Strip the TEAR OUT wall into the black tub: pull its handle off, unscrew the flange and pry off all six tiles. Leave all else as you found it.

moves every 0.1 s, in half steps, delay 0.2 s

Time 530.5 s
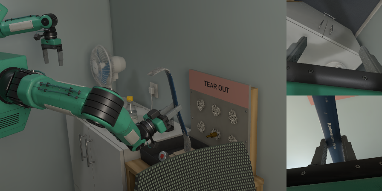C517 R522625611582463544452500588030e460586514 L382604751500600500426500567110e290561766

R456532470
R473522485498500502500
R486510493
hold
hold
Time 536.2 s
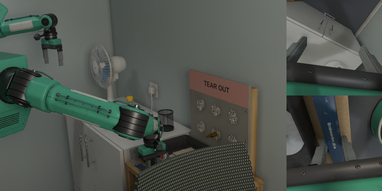C517 R500709638500600502412501452030e482617553 L382604751500600500426500567110e290561766

R498504500496500500511
hold
hold
hold
hold
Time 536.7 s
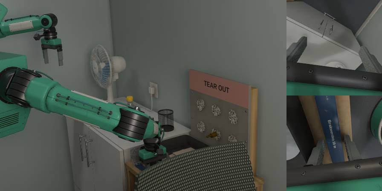C517 R500711638499600500412500452041e483618555 L382604751500600500426500567110e290561766

hold
hold
R500498498
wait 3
R498482498
R496462498
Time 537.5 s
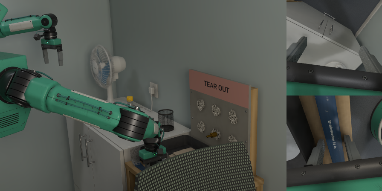C517 R500711638500600500412500452041e483618555 L382604751500600500426500567110e290561766

R496430498
R496404498
R496386498
R494384498500500500536
R494394498
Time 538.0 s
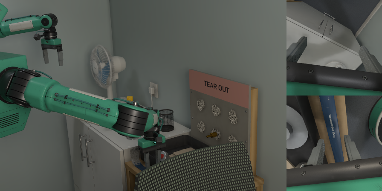C517 R499692637500600500412500452041e482611550 L382604751500600500426500567110e290561766

R496410498500500500540
R496434498500500500537
R498458498
R498480498
hold
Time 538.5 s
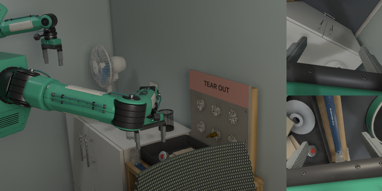C517 R499672637500600500412500453110e482605546 L382604751500600500426500567110e290561766

hold
hold
hold
hold
hold
